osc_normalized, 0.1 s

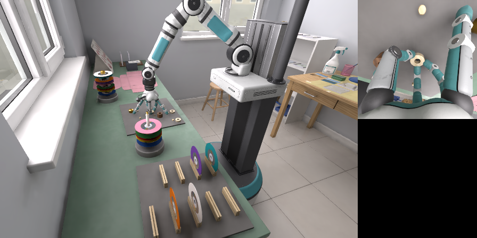R 545 -138 22, 0 0 -100, -33 -94 0, 27, tips 0 -21 145, 102 -33 139, 13 17 146, -13 18 146, -101 -33 139. Base. Camera 720 864 606, -29 -79 -54, -94 33 2

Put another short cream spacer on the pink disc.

[0.003, 0.017, 0.097, 0.000, 0.003, 0.027, 0.84, 0.000, 0.000, 0.000, 0.000, 0.000, 0.000, 0.000, 0.000, 0.000, 0.000, 0.000, 0.000, 0.000, 0.000, 0.000, 0.000, 0.000, 0.000]
